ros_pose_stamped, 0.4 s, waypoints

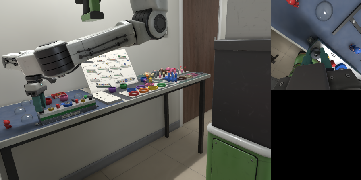R 650 406 879, 0 0 -100, 84 -54 0, 27. Base. Camera -297 473 1171, 82 -51 -27, -54 -84 -7
pose: {position: {x: 0.6499, y: 0.4061, z: 0.8789}, orientation: {x: -0.877, y: -0.480, z: -0.001, w: 0.000}}
gripper: {position: 0.0269}
base: {forward: 0.0000, left: 0.0000, turn_left: 0.000}

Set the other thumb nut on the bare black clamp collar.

pose: {position: {x: 0.6510, y: 0.4066, z: 0.8785}, orientation: {x: -1.000, y: 0.001, z: 0.000, w: 0.000}}
gripper: {position: 0.0000}
base: {forward: 0.0000, left: 0.0002, turn_left: 0.000}
